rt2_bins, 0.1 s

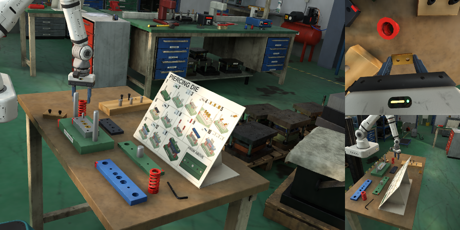R 464 137 50, 0 0 -100, -90 44 -1, 55. Base. Camera 40 -1427 652, 47 80 -37, 88 -46 11

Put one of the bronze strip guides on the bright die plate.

0 126 121 142 128 128 104 149 128 128 128
